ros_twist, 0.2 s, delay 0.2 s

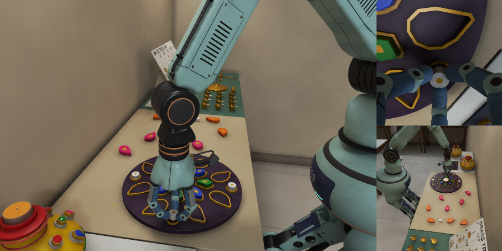R 421 189 797, 0 0 -100, 1 100 0, 16, tips 0 -16 146, 14 8 146, -13 8 146. Base. Camera 350 611 1209, 10 -90 -43, -99 -12 3

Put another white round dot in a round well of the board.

twist: {linear: {x: 0.001, y: 0.001, z: -0.008}, angular: {x: 0.00, y: 0.00, z: 0.00}}
gripper: {position: 0.002}
thumb: {thumb_x: 0.000, thumb_y: 0.000, thumb_z: 0.000}
index: {index_x: 0.000, index_y: 0.000, index_z: 0.000}
middle: {middle_x: 0.000, middle_y: 0.000, middle_z: 0.000}
cmd_vel: {linear: {x: 0.000, y: 0.000}, angular: {z: 0.00}}
